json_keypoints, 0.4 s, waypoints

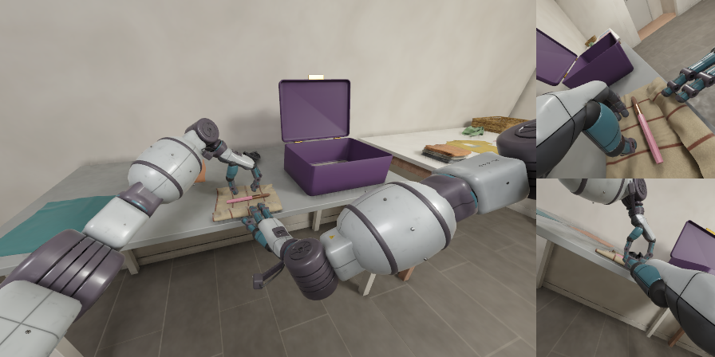R 696 -128 750, 45 11 -89, 89 -2 45, 35, tips 73 128 92, 38 177 120, 6 189 126. L 920 -116 833, 1 -3 -100, -8 100 -3, 50, tips 22 -23 153, 29 -93 154, 6 -95 155. Base. Head -16 28. Camera 278 -25 1214, 85 -24 -47, -28 -96 0
{"right": {"points": [641.5, -141.9, 856.3, 671.1, -127.7, 737.7, 720.1, -128.7, 762.4], "thumb": [72.6, 128.0, 91.7], "index": [37.6, 177.2, 119.6], "middle": [6.3, 189.4, 125.6]}, "left": {"points": [919.3, -111.8, 952.7, 917.7, -80.6, 831.6, 923.0, -150.9, 834.0], "thumb": [21.6, -22.7, 153.5], "index": [29.4, -92.6, 154.5], "middle": [5.8, -94.7, 154.7]}, "base": [0.0, 0.0, 0.000], "head": [-0.281, 0.485]}

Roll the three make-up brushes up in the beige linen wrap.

{"right": {"points": [642.2, -142.2, 855.6, 671.4, -127.7, 737.0, 719.7, -128.8, 761.0], "thumb": [72.1, 128.2, 91.7], "index": [37.5, 177.1, 119.7], "middle": [5.3, 187.1, 128.5]}, "left": {"points": [936.9, -124.4, 954.1, 937.6, -95.1, 833.5, 938.2, -158.4, 834.8], "thumb": [21.5, -23.7, 153.5], "index": [29.6, -91.0, 154.5], "middle": [5.8, -91.3, 154.7]}, "base": [0.1, 0.0, 0.000]}
